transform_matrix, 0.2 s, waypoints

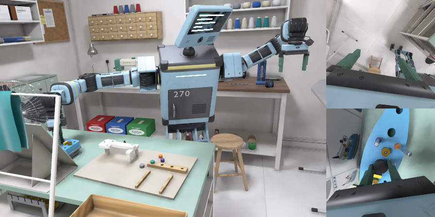R 379 -693 962, 0 0 -100, -100 -9 0, 38. L 315 485 1226, 0 0 -100, 0 -100 0, 110. Base. Camera 1521 -241 1460, -95 5 -31, 7 100 -5
right matrix: 0.092 -0.996 0.000 0.379 -0.996 -0.092 0.003 -0.693 -0.003 -0.001 -1.000 0.962; gripper: 0.038
left matrix: 1.000 0.002 0.004 0.315 0.002 -1.000 0.000 0.485 0.004 0.000 -1.000 1.226; gripper: 0.110
base: 0.000 0.000 0.000

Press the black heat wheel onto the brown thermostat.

right matrix: 0.092 -0.996 0.000 0.379 -0.996 -0.092 0.003 -0.693 -0.003 -0.001 -1.000 0.958; gripper: 0.000
left matrix: 1.000 0.002 0.002 0.315 0.002 -1.000 0.001 0.485 0.002 -0.001 -1.000 1.226
